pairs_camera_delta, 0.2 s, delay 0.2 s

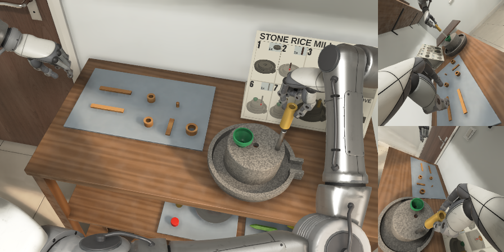R 257 -43 872, -2 62 78, -66 -60 45, 11, tips 16 32 134, 17 69 135, 7 49 67, -12 47 60. L -378 -152 1029, 21 45 87, -98 5 21, 18, tips 15 -26 134, 17 -75 135, 7 -47 80, -11 -44 72. Camera 934, 2 -63 -78

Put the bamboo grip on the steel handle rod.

R: position x=+4 y=+7 z=+3 rotation rx=+0.0 ry=-0.2 rz=-0.3 grip=-11 thumb thumb_x=+1 thumb_y=+15 thumb_z=-4 index index_x=+2 index_y=-14 index_z=-4 middle middle_x=+0 middle_y=+0 middle_z=+0 ring ring_x=+0 ring_y=-1 ring_z=+0 | L: position x=+0 y=+0 z=+0 grip=+1 thumb thumb_x=+0 thumb_y=+0 thumb_z=+0 index index_x=-1 index_y=+0 index_z=+0 middle middle_x=+0 middle_y=+0 middle_z=+0 ring ring_x=+0 ring_y=+0 ring_z=+0
